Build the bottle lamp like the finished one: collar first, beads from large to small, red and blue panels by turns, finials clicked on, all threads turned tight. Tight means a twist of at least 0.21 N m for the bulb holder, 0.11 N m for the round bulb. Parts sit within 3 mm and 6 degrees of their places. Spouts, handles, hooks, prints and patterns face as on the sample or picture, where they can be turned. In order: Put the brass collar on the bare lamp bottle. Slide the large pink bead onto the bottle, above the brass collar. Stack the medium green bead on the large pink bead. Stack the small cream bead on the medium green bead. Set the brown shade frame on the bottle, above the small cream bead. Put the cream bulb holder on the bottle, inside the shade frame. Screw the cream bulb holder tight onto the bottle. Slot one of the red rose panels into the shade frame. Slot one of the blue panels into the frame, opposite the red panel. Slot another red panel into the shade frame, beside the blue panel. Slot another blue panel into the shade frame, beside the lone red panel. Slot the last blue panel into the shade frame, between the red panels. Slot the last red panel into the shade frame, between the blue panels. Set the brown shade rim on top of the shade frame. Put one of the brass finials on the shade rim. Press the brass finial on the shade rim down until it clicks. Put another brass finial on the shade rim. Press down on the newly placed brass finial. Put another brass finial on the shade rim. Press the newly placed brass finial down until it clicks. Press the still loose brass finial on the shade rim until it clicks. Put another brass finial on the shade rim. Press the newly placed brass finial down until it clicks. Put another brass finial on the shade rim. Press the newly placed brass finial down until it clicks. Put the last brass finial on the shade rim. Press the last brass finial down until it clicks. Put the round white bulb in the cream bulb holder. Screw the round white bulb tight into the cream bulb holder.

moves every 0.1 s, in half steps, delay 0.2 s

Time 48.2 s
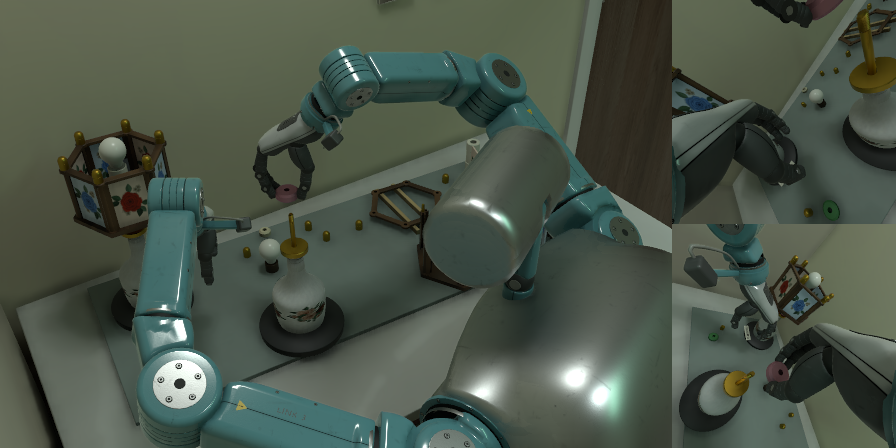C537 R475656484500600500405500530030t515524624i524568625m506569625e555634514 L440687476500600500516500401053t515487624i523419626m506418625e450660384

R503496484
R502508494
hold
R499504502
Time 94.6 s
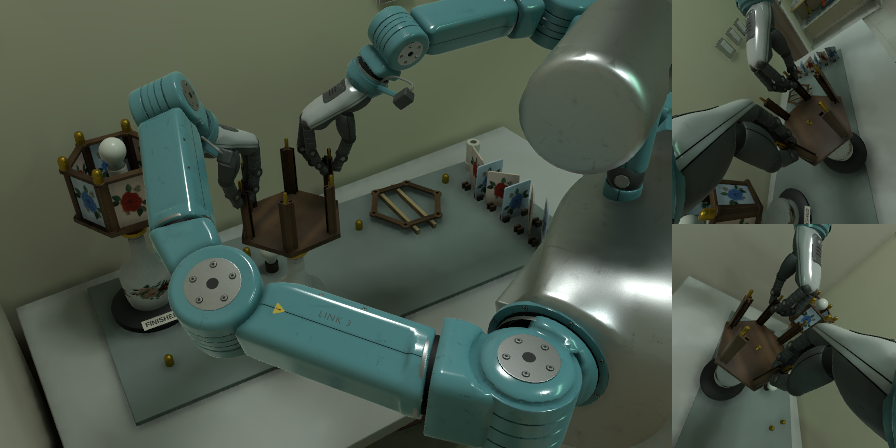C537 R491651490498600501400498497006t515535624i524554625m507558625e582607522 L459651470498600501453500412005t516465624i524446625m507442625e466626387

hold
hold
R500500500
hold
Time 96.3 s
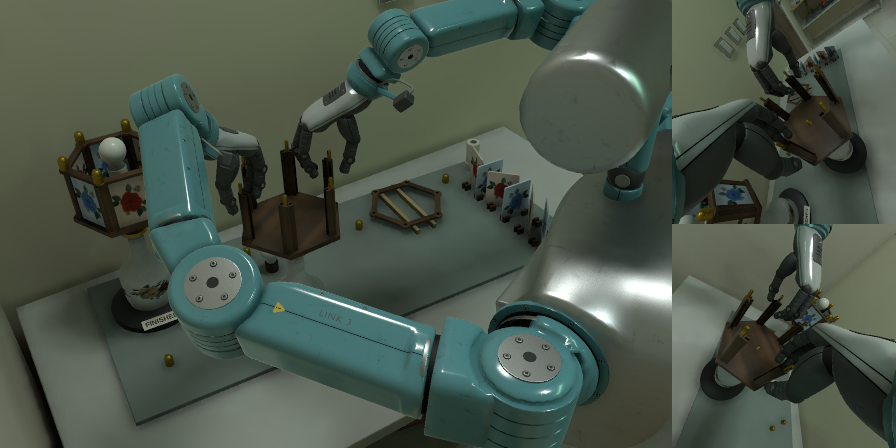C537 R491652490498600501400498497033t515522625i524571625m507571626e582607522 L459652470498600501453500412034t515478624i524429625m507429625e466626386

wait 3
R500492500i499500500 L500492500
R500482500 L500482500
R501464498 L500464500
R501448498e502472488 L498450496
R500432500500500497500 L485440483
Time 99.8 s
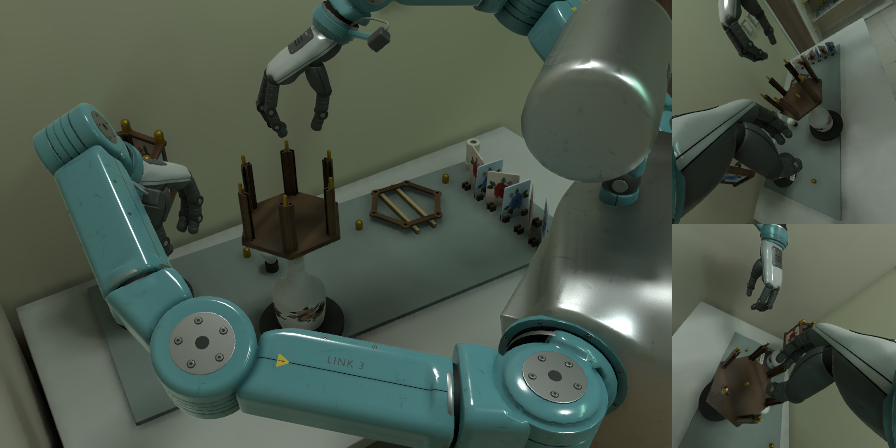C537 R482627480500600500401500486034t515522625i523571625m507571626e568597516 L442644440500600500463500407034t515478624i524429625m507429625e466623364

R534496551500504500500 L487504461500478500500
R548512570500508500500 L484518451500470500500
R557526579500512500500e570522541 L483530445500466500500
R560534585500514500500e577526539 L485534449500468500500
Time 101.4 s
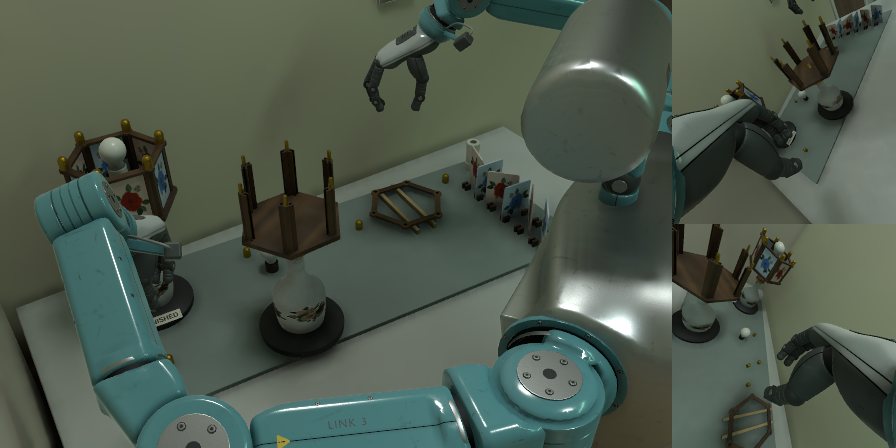C537 R525654542500600500402500520045t515516625i524577625m507577626e619623532 L436653424500600500498500400034t515478624i524429625m507429625e466629341

R555550581500514500500
R557552579500514500500
R557552579501514498500
R555552581501514498500
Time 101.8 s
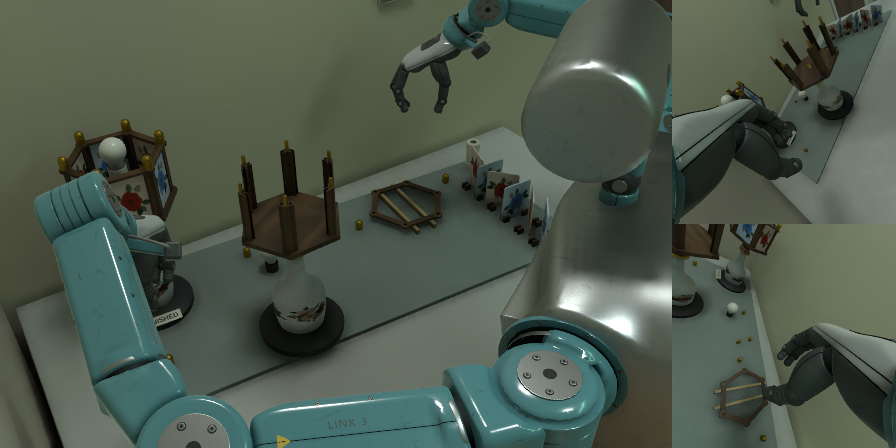C537 R537665559500600499405500530045t515516625i524577625m507577626e628629530 L436653424500600500498500400034t515478624i524429625m507429625e466629341

R554554580500514500500
R555556578500514500500
R555556578503514500500
R555558578503514500500
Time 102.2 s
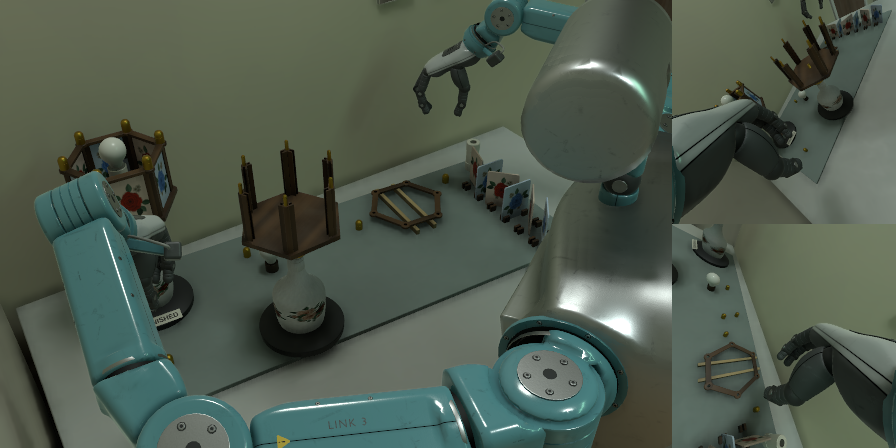C537 R549676575500600499408500539045t515516625i524577625m507577626e631632528 L436653424500600500498500400034t515478624i524429625m507429625e466629341

R555560575500514500500
R552562573500514500500
R548564570501512498500
R539564557501510498500e470502512
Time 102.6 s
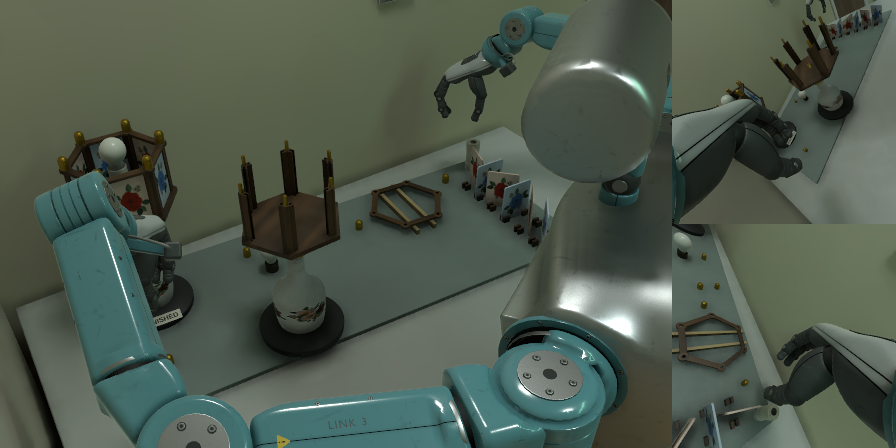C537 R559687590500600499412500547045t515516625i524577625m507577626e630633529 L436653424500600500498500400034t515478624i524429625m507429625e466629341

R528558541
R515540525502504501500
R508528512
R502514504
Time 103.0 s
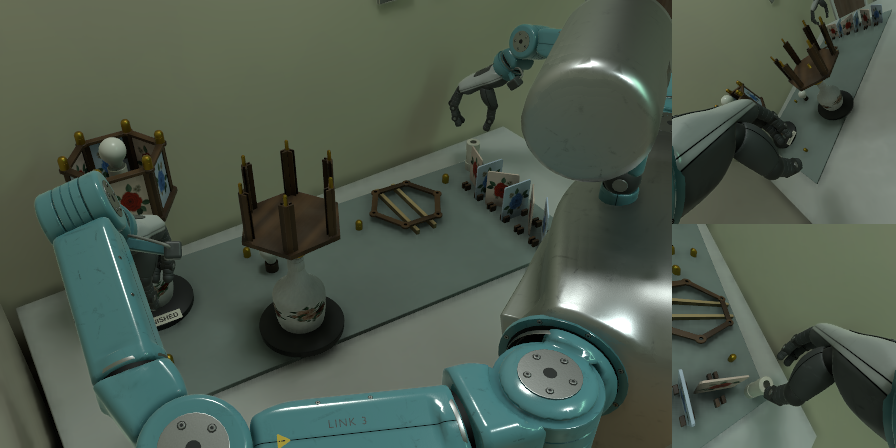C537 R567700600500600500415500552045t515516625i523577625m507577626e624635531 L436653424500600500498500400034t515478624i524429625m507429625e466629341

hold
hold
hold
hold
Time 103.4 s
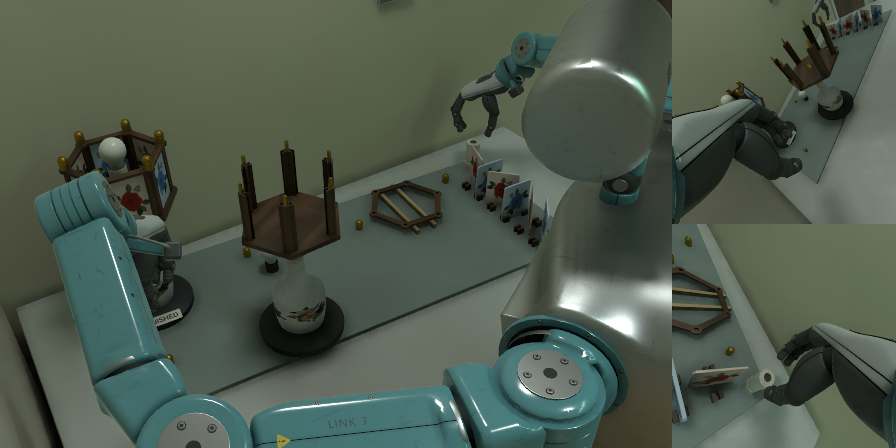C537 R567702601500600500415500553045t515516625i523577625m507577626e623635531 L436653424500600500498500400034t515478624i524429625m507429625e466629341

R501510498
R500522497
R498534499
R500542500
R500538500
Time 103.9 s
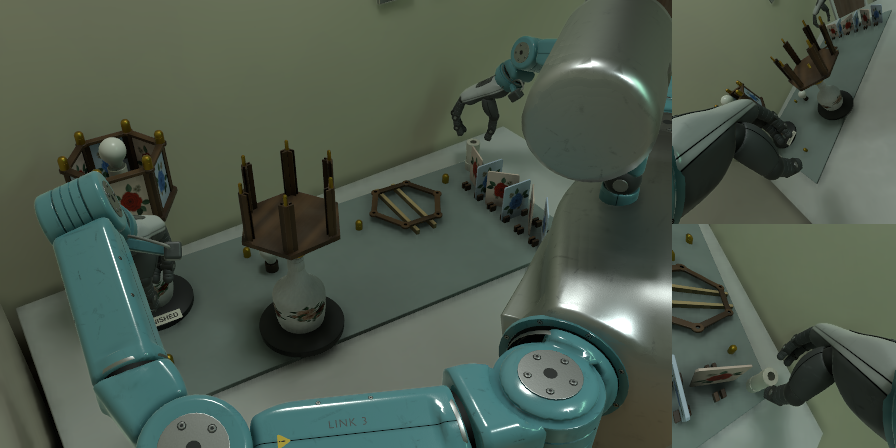C537 R567706601500600500415500553045t515516625i523577625m507577626e622636531 L436653424500600500498500400034t515478624i524429625m507429625e466629341

R500528500
R500514500
hold
R500500500
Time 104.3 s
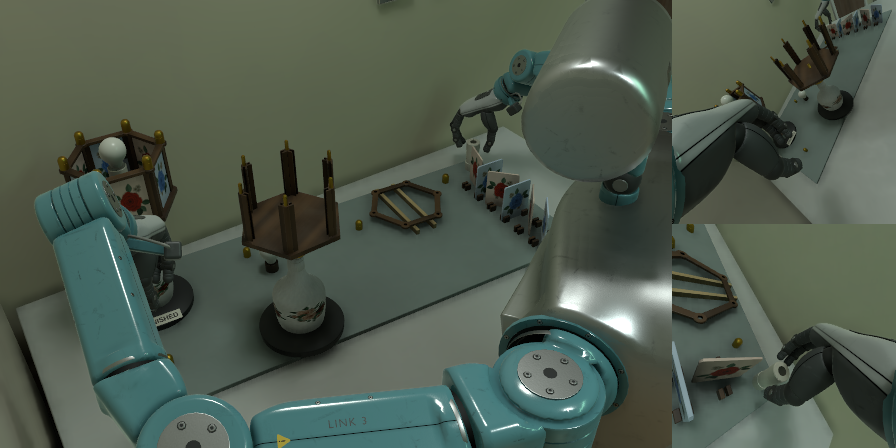C537 R567712601500600500415500553045t515516625i523577625m507577626e620639532 L436653424500600500498500400034t515478624i524429625m507429625e466629341

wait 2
Rt500507500i500495500m500494500
hold
Rt500506500i500495500m500494500
Rt500505500i500495500m500494500
Rt500505500i500495500m500494500
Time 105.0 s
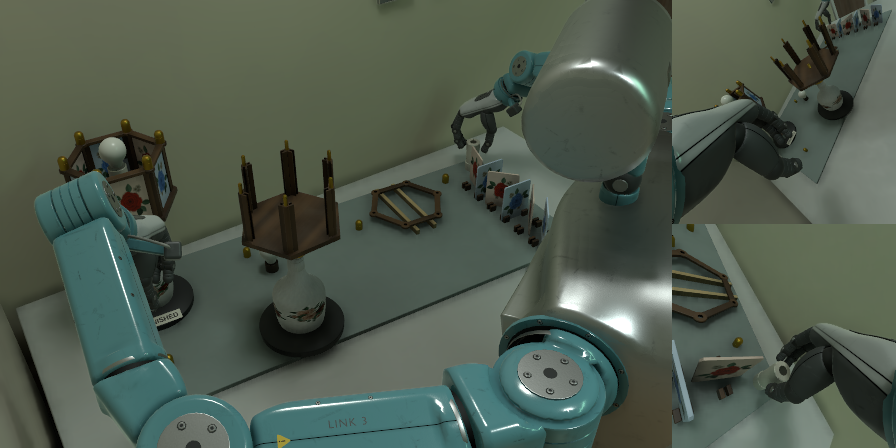C537 R567712601500600500415500553032t515523625i523571626m507570626e620639532 L436653424500600500498500400034t515478624i524429625m507429625e466629341

Rt500505500i500495500m500494500
Rt500505500i500495500m500494500
Rt500500499i500495500m500499499
Rt500504499i500498500m500497499
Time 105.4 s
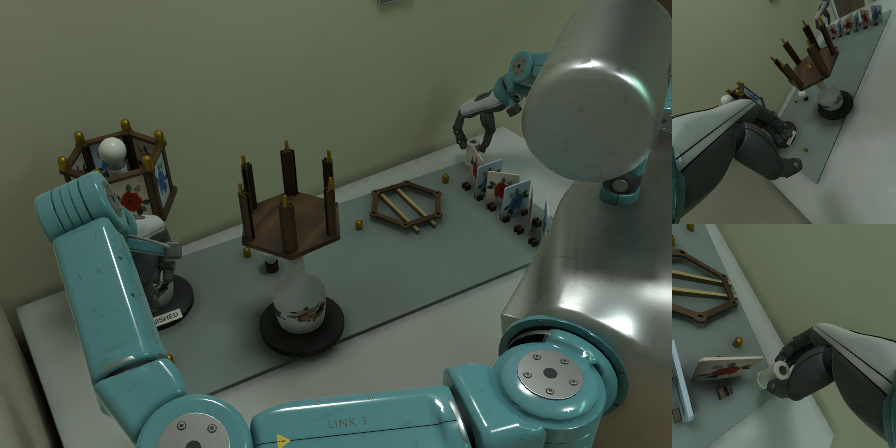C537 R567712601500600500415500553024t515527625i524566626m507565626e620639532 L436653424500600500498500400034t515478624i524429625m507429625e466629341

Rt501511498i500497499m500495498
Rt501517496i499495498m499492497
Rt501513497i499495498m499494498
hold
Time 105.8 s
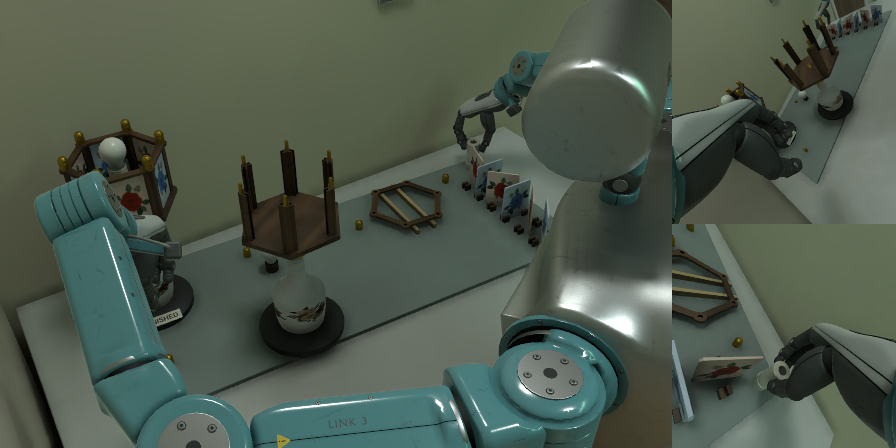C537 R568712601500600500415500553022t515528625i524565626m507564626e620639532 L436653424500600500498500400034t515478624i524429625m507429625e466629341

hold
R500492500
R500482500
R498468499
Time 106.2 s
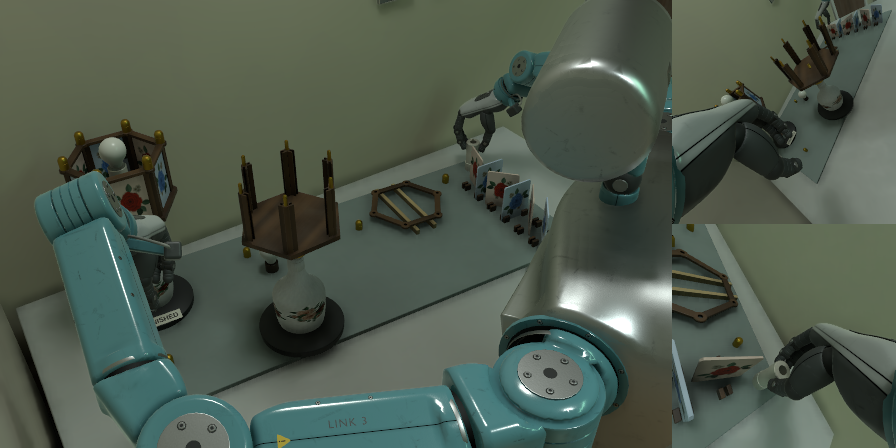C537 R567712601500600500415500553021t515528625i524566625m506564626e620638532 L436653424500600500498500400034t515478624i524429625m507429625e466629341

R493452497500498500500
R478438490500492500500
R461428481500488500500
R444428467500482500500
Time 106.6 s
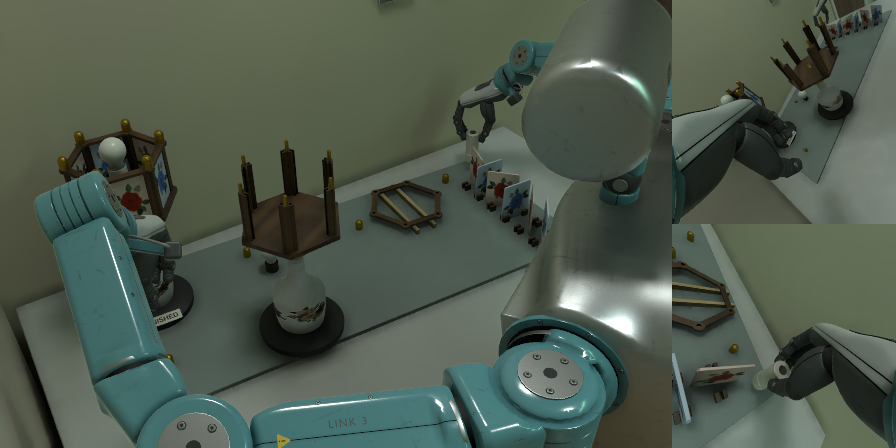C537 R565703600500600500414500551021t515528625i524566625m506564626e623636531 L436653424500600500498500400034t515478624i524429625m507429625e466629341

R433430456500478500500i499494498m500493497
R426436448500476500500t500514496i499493498e485476506
R426440442498474499500t500516495i499492498m500492497
R425442437500474500500
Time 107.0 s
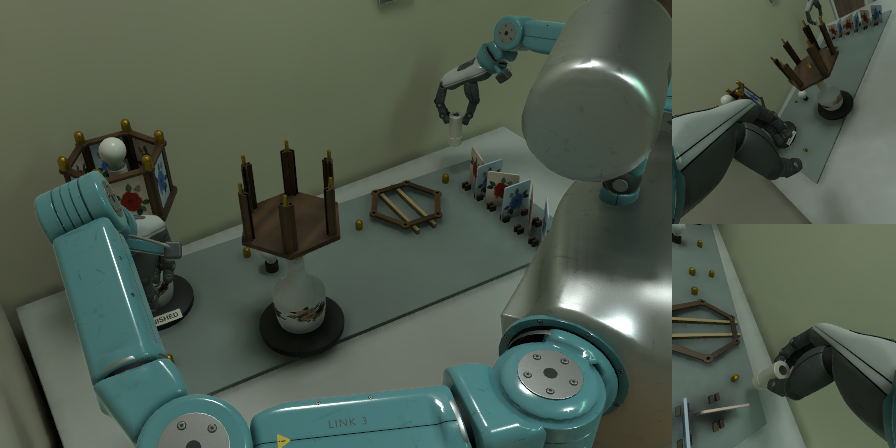C537 R550686590500600500407500536021t515528624i523565625m506564625e622632531 L436653424500600500498500400034t515478624i524429625m507429625e466629341

R428446434500476500500
R429448432499476502500
R430448428497474500500
R433448425500474500500e471476504
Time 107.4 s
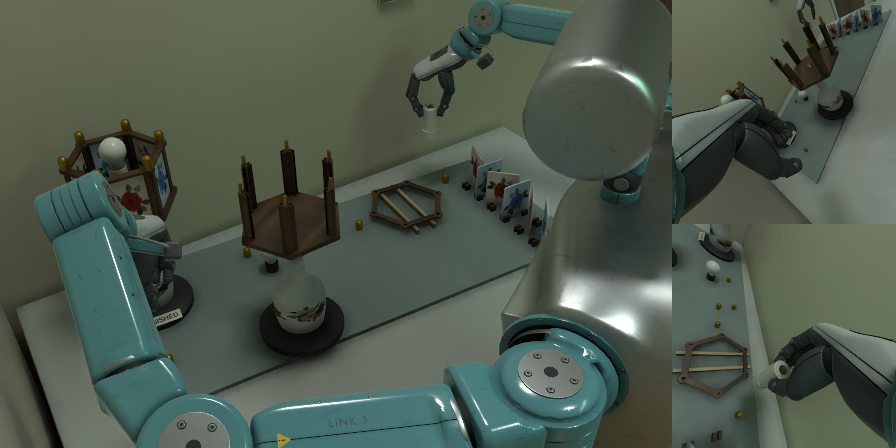C537 R535675576500600500402500518021t515529624i524565625m506564626e618628532 L436653424500600500498500400034t515478624i524429625m507429625e466629341

R437448423500476500500e471472504
R439448422500476500500
R441448421497476500500
R441448421499474502500
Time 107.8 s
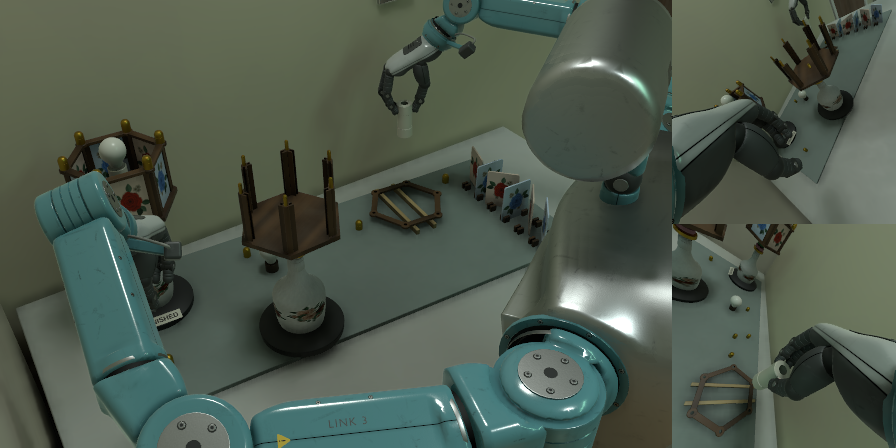C537 R523666562500600501400500502021t515529624i524565625m506564626e611623533 L436653424500600500498500400034t515478624i524429625m507429625e466629341

R443450418500474500500
R444450416500476500500e453468495
R444450416500476500500e452468492
R447450416500476500500e449468490
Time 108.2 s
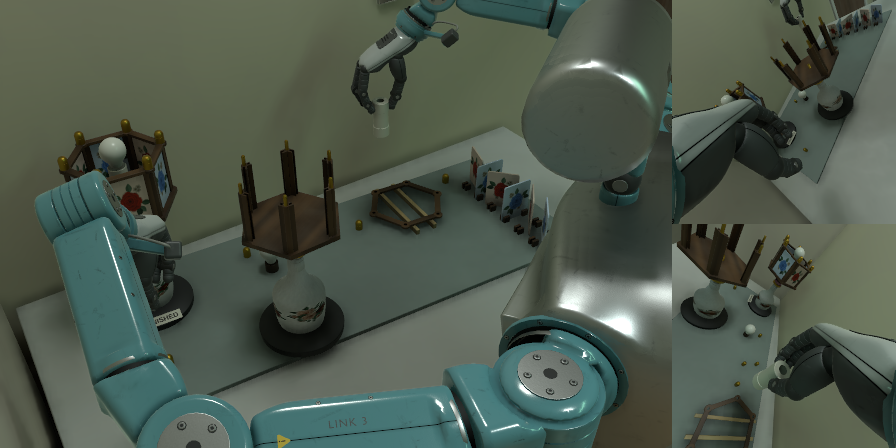C537 R509653543500600501402500482021t515529624i524565625m506564626e602618533 L436653424500600500498500400034t515478624i524429625m507429625e466629341

R449452414497476500500e446470487
R448452412497474500500
R451454411500474500500
R452456410500476500500
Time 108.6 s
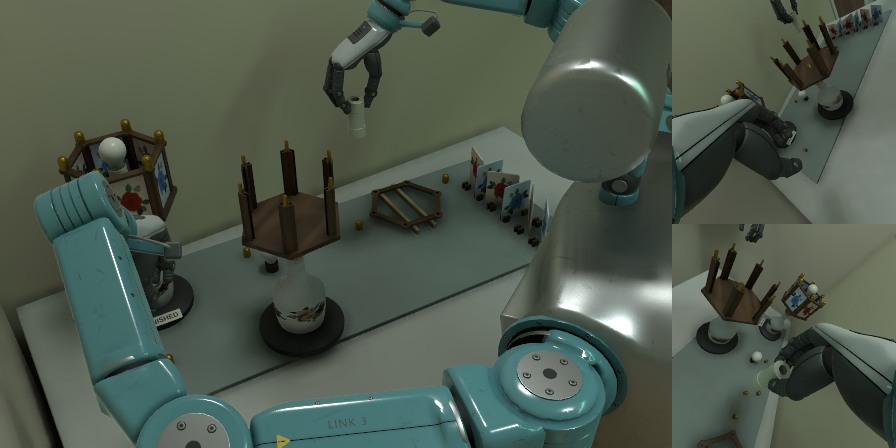C537 R500644527500600500406500466021t515529624i524565625m506564626e590611530 L436653424500600500498500400034t515478624i524429625m507429625e466629342

R451458408500476500500
R451462408499476502500e436472468
R450466406499476502500e435470463
R452472404500476500500
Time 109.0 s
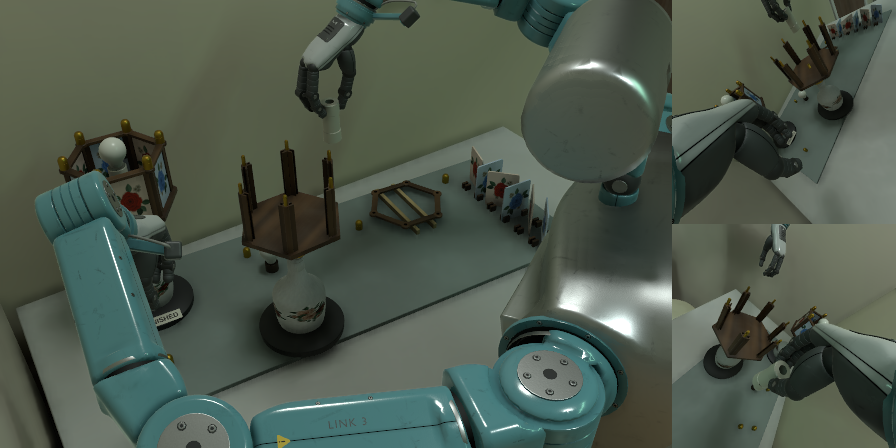C537 R489636507500600500413500450021t515529624i524565625m506564626e577606524 L436653424500600500498500400034t515478624i524429625m507429625e466629341

R453480402500476500500
R455502412500478500500
R461520424499482502500
R475536449499490502500e473512486
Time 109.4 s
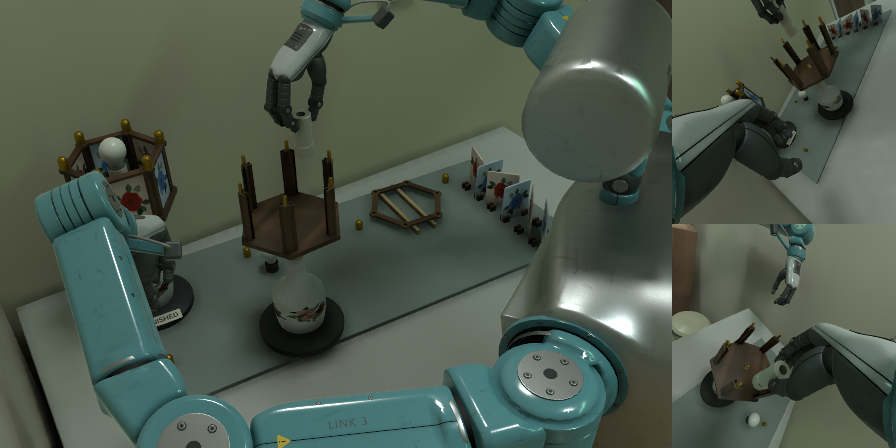C537 R479632488501600500423501436021t515529624i524565625m506564626e563603516 L436653423500600500498500400034t515478624i524429625m507429625e466629341

R487542471499494502500e487512497
R495534491
R497522497
R500512500
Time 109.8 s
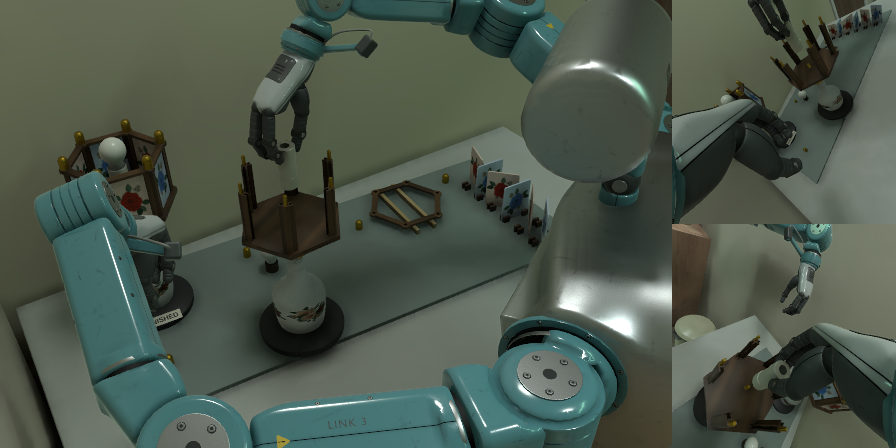C537 R475639480500600500427500431021t515529624i524565625m506564626e559606514 L436653424500600500498500400034t515478624i524429625m507429625e466629341

hold
hold
hold
hold
R500508500
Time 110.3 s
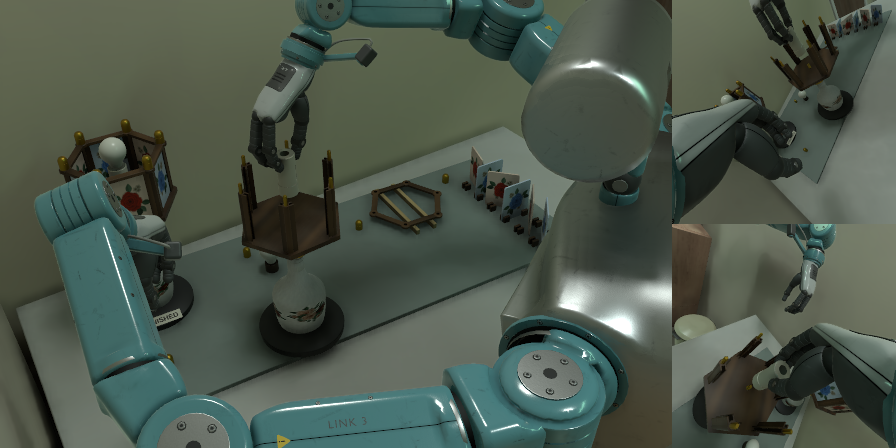C537 R475641480500600500427500432021t515529624i524565625m506564626e559607515 L436653424500600500498500400034t515478624i524429625m507429625e466629341

R500520500
R500532503
R500536503499500502500
R500536503
R502530501
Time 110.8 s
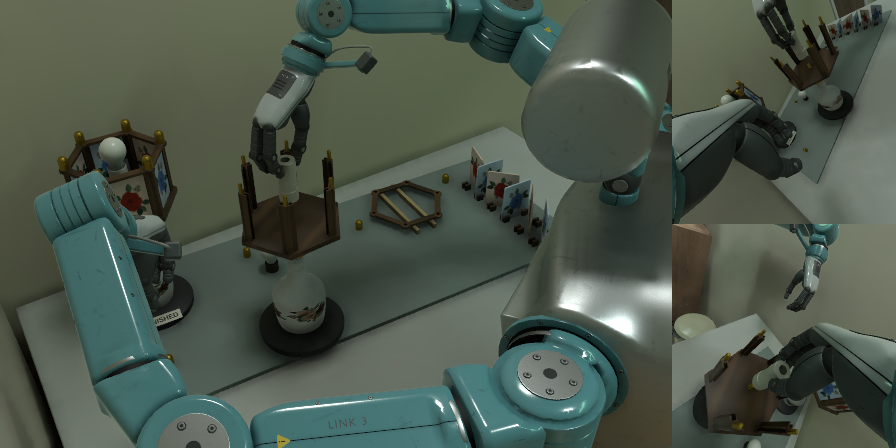C537 R475646480500600500427499432021t515529624i524565625m506564626e559610516 L436653424500600500498500400034t515478624i524429625m507429625e466629341

R500524500
R500518500
R500514500e502498501
R500512500
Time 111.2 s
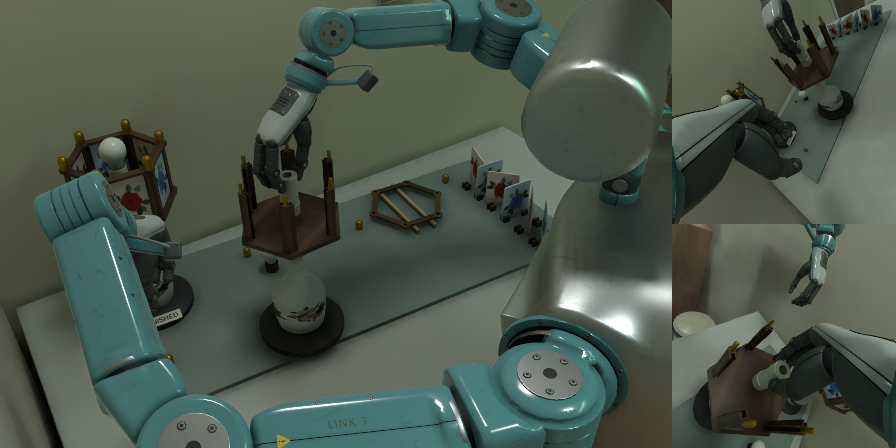C537 R475652480499600499427499432021t515529624i524565625m506564626e560612517 L436653424500600500498500400034t515478624i524429625m507429625e466629341

R500508500
hold
hold
hold
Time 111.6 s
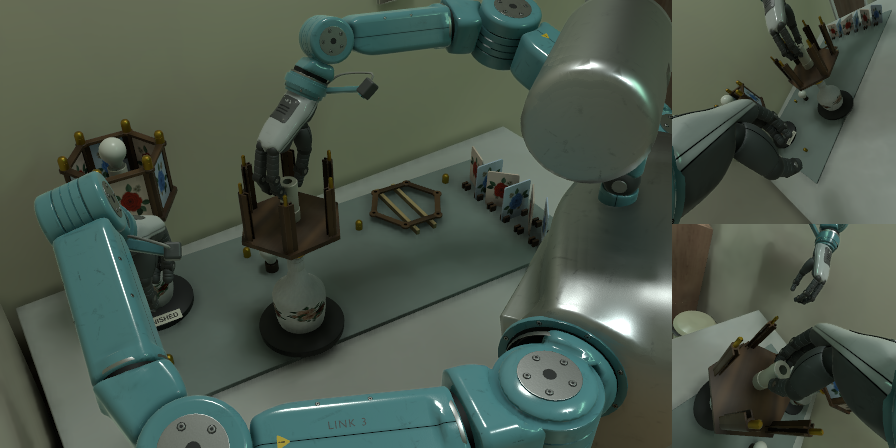C537 R475654480499600499427499432021t515529624i524565625m506564626e560612518 L436653424500600500498500400034t515478624i524429625m507429625e466629341

R502502501500524500500
R502502501500550500500
R502502501500572500500e530434491
R500502500500584500500
R500502500500590500500
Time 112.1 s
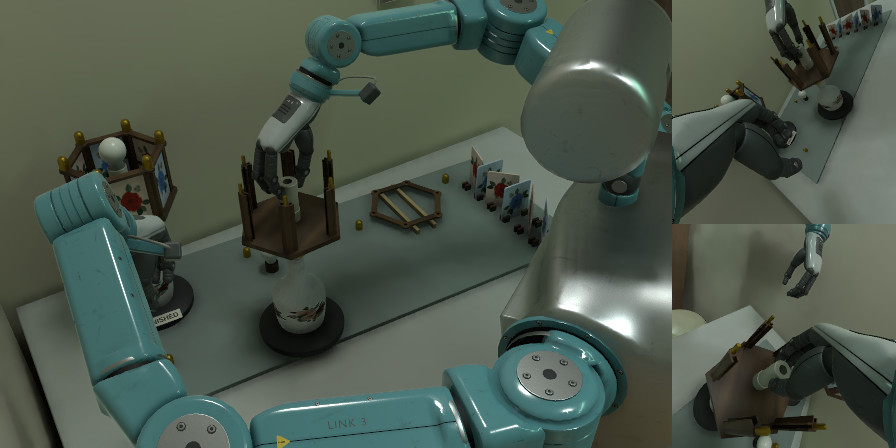C537 R475654480499600499413499450021t515529624i524565625m506564626e564605517 L436653424500600500498500400034t515478624i524429625m507429625e466629341

R501502498500590500500e496416438
R501502498500592500500
R500502500500600500500
R500502500500608500500e449486436
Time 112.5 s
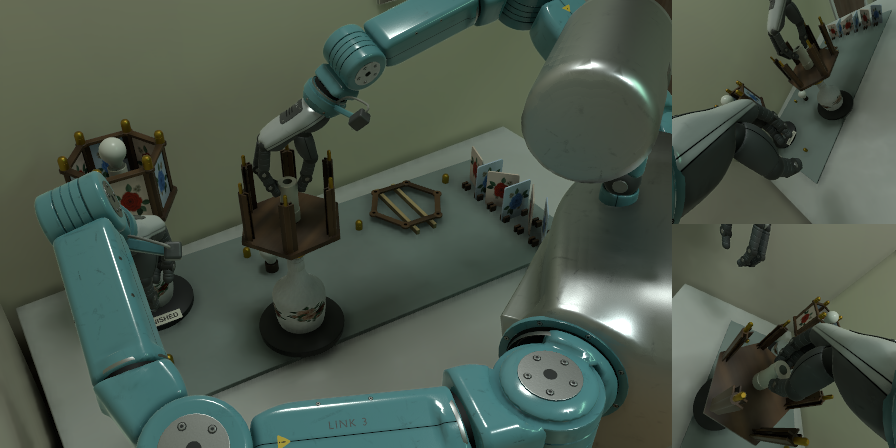C537 R476654480499600501402499520021t514529624i524565625m506564626e564588506 L436653424500600500498500400034t515478624i524429625m507429625e466629341

R498502499500610500500e433526456
R498502499500610500500e425546459
R498502499500610500500
R498502499500610500500
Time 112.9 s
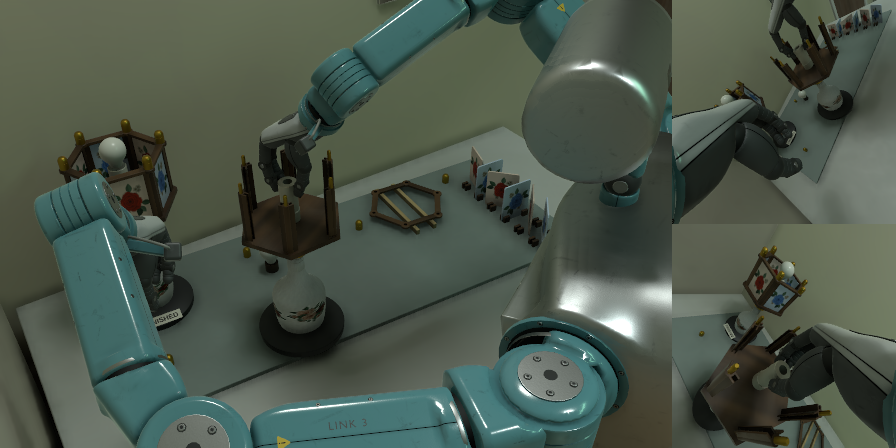C537 R475654480499600502444498583021t514528624i524565625m506564625e552589494 L436653424500600500498500400034t515478624i524429625m507429625e466629341

R497500497500608500500t503516496i499492498e432558434
R497500497500602500500e432584447
R498502499500584500500
R500502500500560500500
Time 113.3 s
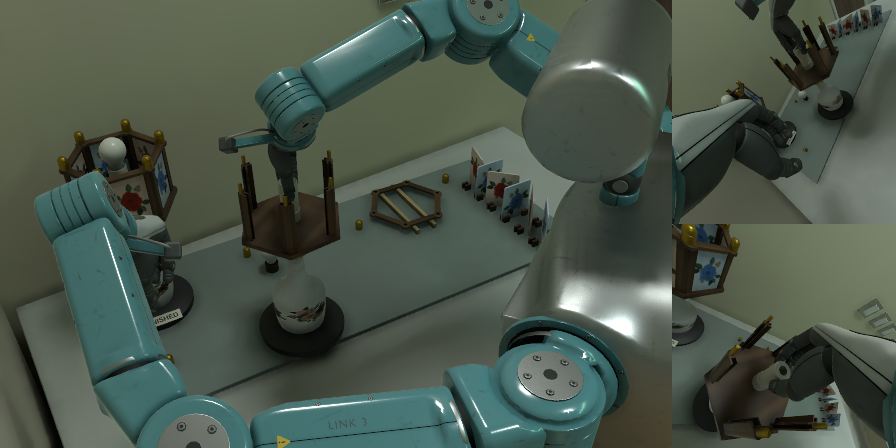C537 R475654480501600502518498598021t514528624i524564625m506564626e537601481 L436653424500600500498500400034t515478624i524429625m507429625e466629341

R498502499500532500500
hold
hold
hold
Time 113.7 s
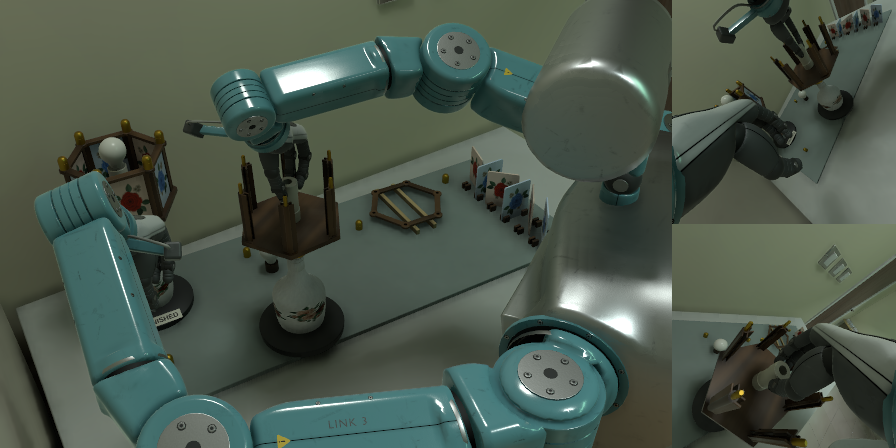C537 R475654480501600502545498589021t514528624i524565625m506564626e533607475 L436653424500600500498500400034t515478624i524429625m507429625e466629341

Rt502510497i499495498m500495498
R498502499499498502500t500502500i500499500m500499500
R498502499499494502500t500499500i500501500m500501500
R498502499500488500500t500498500i500501500m500501500
R500502500500470500500t500498500i500502500m500502500e509494533
